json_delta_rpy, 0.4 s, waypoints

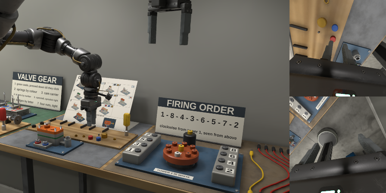R 499 -388 487, 0 0 -100, 0 -100 0, 110. L 555 173 91, -1 0 -100, -84 -54 1, 27. Camera 36 -891 484, 60 77 -22, 79 -61 3

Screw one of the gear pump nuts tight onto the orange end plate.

{"right": {"position": {"x": 0.0, "y": -0.8, "z": -0.4}, "rotation": {"roll": 0.1, "pitch": 0.0, "yaw": 0.0}}, "left": {"position": {"x": 98.9, "y": -51.5, "z": -45.0}, "rotation": {"roll": 0.2, "pitch": -0.4, "yaw": 2.1}}}
